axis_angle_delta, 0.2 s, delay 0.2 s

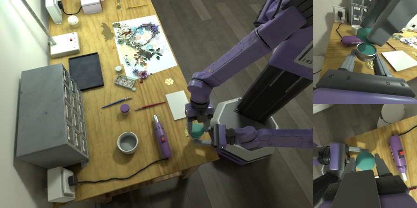R 500 -310 124, 32 25 -91, 61 -79 0, 57. L 498 -304 51, 38 -90 -21, -92 -39 0, 51. Camera 823 -310 858, -41 -24 -88, -49 87 -1

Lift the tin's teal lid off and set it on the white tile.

right position: -0.6 -0.7 0.1; rotation: 0.01 0.06 1.00 0.8; gripper: 4.7
left position: 0.0 0.0 0.0; gripper: 4.1
